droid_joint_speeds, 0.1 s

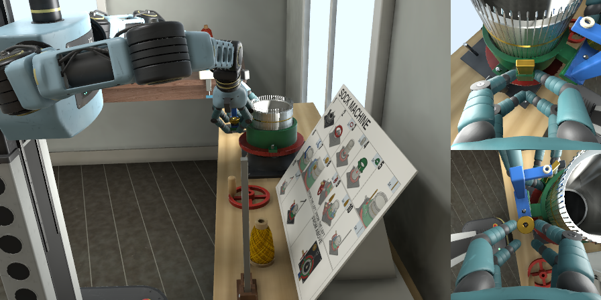R joints 104 18 -107 97 -75 51 -97, 453 74 896, 6 41 -91, 99 -16 0, 24, tips 18 -20 131, 19 20 131, -19 16 130, -19 -16 130. L joints 77 73 -93 115 -87 37 -110, 500 188 854, 39 -55 -74, -82 -57 0, 19, tips 19 17 130, 19 -19 130, -19 -4 125, -19 4 125. Torso joints 623. Base. Camera 446 -1002 1321, -2 91 -42, 100 0 -4

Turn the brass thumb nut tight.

[0.68, -0.31, -0.53, 0.64, -1.01, -0.40, 3.34, 0.93, 0.000, 0.000, 0.000, 0.000, 0.008, 0.010, 0.000, 0.021, 0.008, 0.000, -0.015, 0.008, 0.00, 0.00, 0.00, 0.00, 0.00, 0.00, 0.00, 0.96, 0.000, 0.000, 0.000, 0.000, 0.000, 0.000, 0.000, 0.000, 0.000, 0.000, 0.000, 0.000, 0.000, 0.000, 0.000, 0.00]
